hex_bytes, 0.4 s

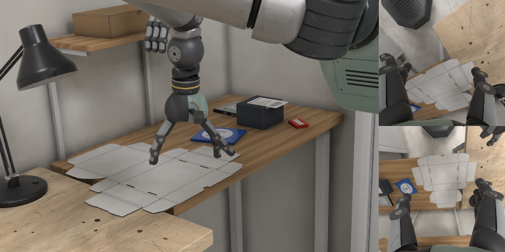R -45 243 1384, 1 100 0, -67 1 -74, 126, tips 0 -75 145, 23 74 147, 0 74 147, -23 74 147. L -34 461 1179, -6 100 4, -97 -4 -23, 126, tips 0 73 145, 23 -96 135, 0 -71 147, -23 -96 135. Base. Camera 616, -2 32 95, 100 6 0

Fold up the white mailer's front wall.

73D71EB258008048660008008008008008008008008008008008008007076A6944854858AE43D780077B8068008008008008B6805800800800800800800
